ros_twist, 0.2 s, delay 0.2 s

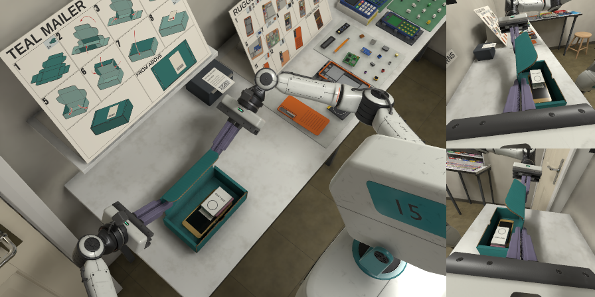R 549 -43 958, -3 88 -48, 100 2 -2, 3. L 543 138 956, 1 -88 -48, -100 -2 2, 5. Base. Camera 124 371 2100, 32 -35 -88, -74 -68 0

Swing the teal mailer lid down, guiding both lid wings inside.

right_twist: {linear: {x: -0.081, y: 0.003, z: -0.033}, angular: {x: 0.04, y: -1.10, z: 0.03}}
right_gripper: {position: 0.000}
left_twist: {linear: {x: -0.078, y: 0.000, z: -0.029}, angular: {x: 0.02, y: -1.11, z: -0.02}}
left_gripper: {position: 0.000}
cmd_vel: {linear: {x: 0.000, y: 0.000}, angular: {z: 0.00}}
